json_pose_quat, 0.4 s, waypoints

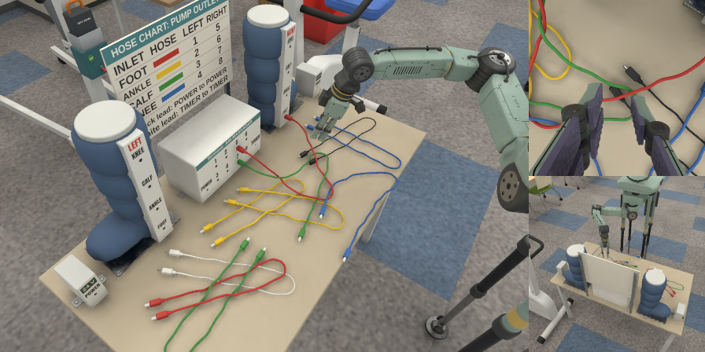R 764 -35 147, 25 13 -96, 49 -87 1, 27. Base. Camera 411 758 913, 37 -54 -76, -81 -59 2
{"arm": {"position": [0.764, -0.035, 0.147], "rotation": [0.030, -0.957, -0.252, -0.138], "gripper": 0.027}, "base": [0.000, 0.000, 0.000]}

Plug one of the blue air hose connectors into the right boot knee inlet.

{"arm": {"position": [0.654, 0.061, 0.145], "rotation": [0.066, -0.862, -0.488, -0.119]}}
